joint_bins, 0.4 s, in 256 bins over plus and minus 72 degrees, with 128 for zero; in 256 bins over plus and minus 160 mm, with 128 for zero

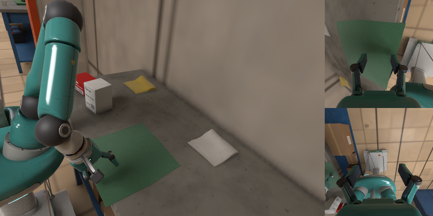R joints -24 43 46 -19 99 22, 555 -84 1114, 0 0 -100, 0 -100 0, 96. L joints -7 14 131 -59 62 50, 366 312 934, -1 49 -87, 2 -87 -49, 63. Torso joints 508. Camera 781 163 1453, -65 54 -54, 57 81 11

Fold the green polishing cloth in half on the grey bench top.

128 128 128 128 128 128 255 110 153 121 121 149 153 166 128
